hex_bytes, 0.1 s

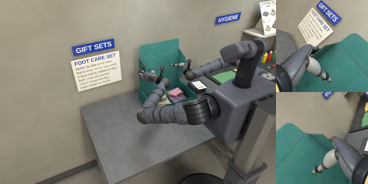R 282 720 1403, -70 7 71, 71 -1 70, 96, tips 16 -13 123, 21 104 125, 5 105 125, -13 107 122, -28 104 102. L 46 719 1293, -4 6 100, 100 0 4, 96, tips 15 12 123, 21 -99 126, 4 -106 125, -13 -107 122, -28 -104 102. Base. Camera 1809, -2 58 81, 100 3 0

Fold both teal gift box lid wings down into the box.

7FE8117DD8428047FA00C8008008008008008008008008008008008008008008008037ED7DA7A37F4801000800800800800800800800800800800800800800800800800800800
